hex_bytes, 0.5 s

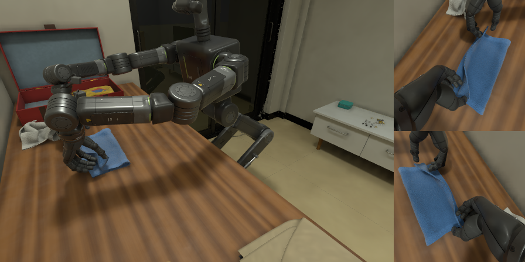R -445 424 723, 39 89 26, -31 39 -87, 30, tips 15 24 125, 21 69 125, 4 69 125, -13 70 121, -28 71 109. L -319 424 551, 47 82 31, 88 -46 -12, 31, tips 15 -24 124, 21 -70 125, 4 -70 125, -13 -69 122, -28 -72 109. Base. Camera 471, 0 51 86, 100 0 0

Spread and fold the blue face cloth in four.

72C86671E5F56A47FCAFC8008008008008008008008008008008008008008008007157A46F1A4567080DAD3800800800800800800800800800800800800800800800800800800
